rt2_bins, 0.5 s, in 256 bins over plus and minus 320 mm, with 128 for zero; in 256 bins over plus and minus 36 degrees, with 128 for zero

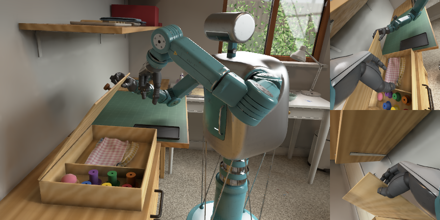R 570 -85 289, 34 94 0, 80 -29 52, 16, tips 15 31 125, 24 62 125, 6 62 125. L 506 200 303, 0 0 -100, -35 94 0, 31, tips 15 -15 125, 15 -79 125, 7 -43 74. Base. Camera 684 971 532, -28 -91 -32, -96 28 4

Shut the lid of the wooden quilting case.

0 120 131 121 121 109 128 221 128 128 128 128 128 128 128 128 128 128 128 128 128 128 128 173 128 128 128 128 128 128 128 128 128 128 128 128
